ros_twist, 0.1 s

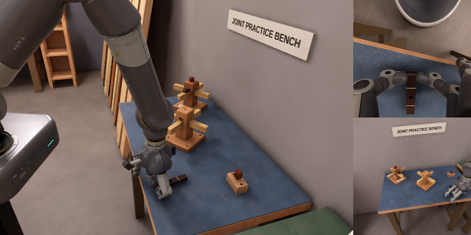R 440 161 11, -1 0 -100, -56 83 1, 15, tips 0 -21 157, 30 101 174, 0 17 159, -30 113 166. Camera 545 -449 631, -6 87 -50, 100 8 2

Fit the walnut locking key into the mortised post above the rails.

twist: {linear: {x: -0.010, y: 0.077, z: 0.166}, angular: {x: 0.03, y: 0.01, z: 0.18}}
gripper: {position: 0.000}
thumb: {thumb_x: 0.000, thumb_y: 0.000, thumb_z: 0.000}
index: {index_x: 0.000, index_y: -0.016, index_z: 0.009}
middle: {middle_x: 0.000, middle_y: 0.000, middle_z: 0.000}
ring: {ring_x: 0.000, ring_y: -0.033, ring_z: 0.020}
